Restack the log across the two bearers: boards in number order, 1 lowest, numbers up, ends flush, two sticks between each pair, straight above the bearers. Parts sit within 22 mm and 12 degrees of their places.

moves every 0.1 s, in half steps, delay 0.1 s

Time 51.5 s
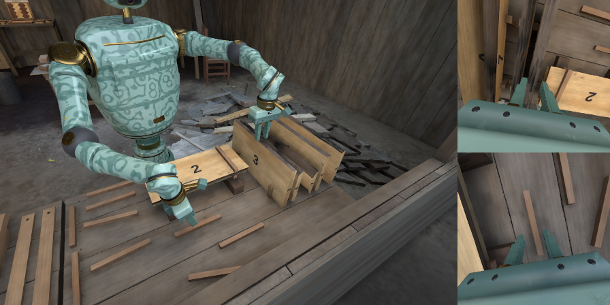C538 R475651361526596514548500412038e395595383 L536615427500600500413500451028e511556494

R502504502500498500500 L500502500
R504512501 L502506500
R506526501 L502516500
R504540501 L500524500500502498500
R502548502 L498528500
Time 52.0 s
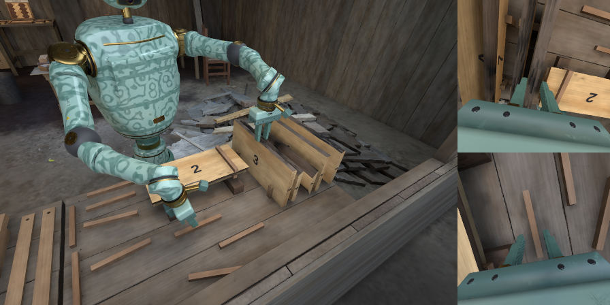C538 R476654361526596514549500413038e397595384 L536617427500600500413500451028e511557494

R500546502 L498528500500500500500
R498532500 L500528500
R500518500 L500530502
L500528502
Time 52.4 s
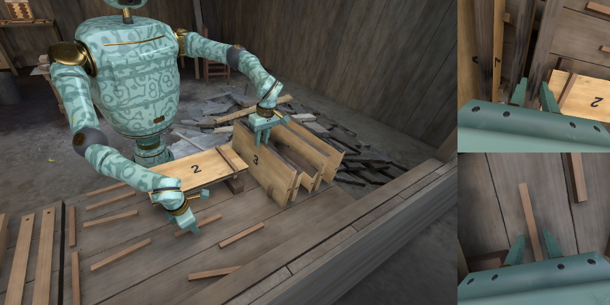C538 R476663361525596514549500413038e399598387 L536623426500600500413500451028e511560493

R500500502500500500462 L500526502
L498518500
R498500500 L498510500
L500502500
